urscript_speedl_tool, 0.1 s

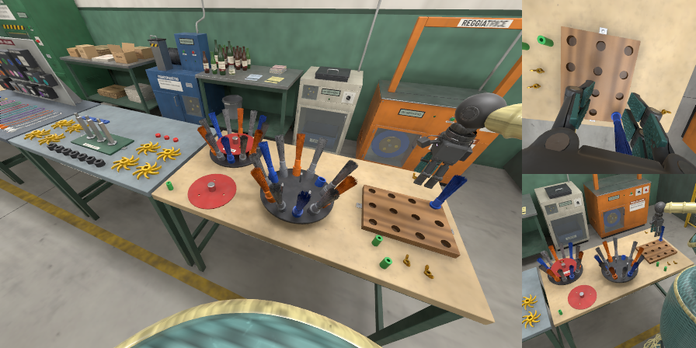R 555 436 480, 0 100 4, 51 -3 86, 58. Base. Camera 628, 0 67 75, 100 0 0

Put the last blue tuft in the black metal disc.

speedl(in_tool([-0.164, 0.161, 0.061, 0.11, -0.08, 0.00]), a=5)
rq_move(123)
set_base([0.000, 0.000, 0.00])
